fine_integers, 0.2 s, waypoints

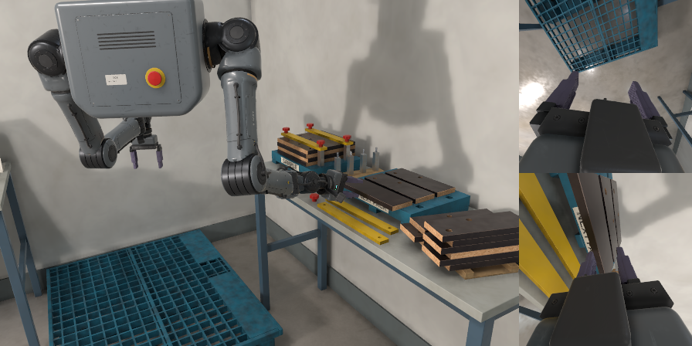R 259 -592 961, 48 -82 -30, 15 -26 95, 40. L 525 214 977, 0 0 -100, 0 -100 0, 94. Base. Camera -1071 -361 1501, 94 7 -34, 6 -100 -5
25928,-59162,96088,18265,4917,3637,3968,52452,21352,97663,31415,-1,-1,9400,0,0,0

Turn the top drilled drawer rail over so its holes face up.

26483,-60133,93588,16680,4411,3886,3968,52446,21341,97720,31415,2,3,9400,-6,-9,-3
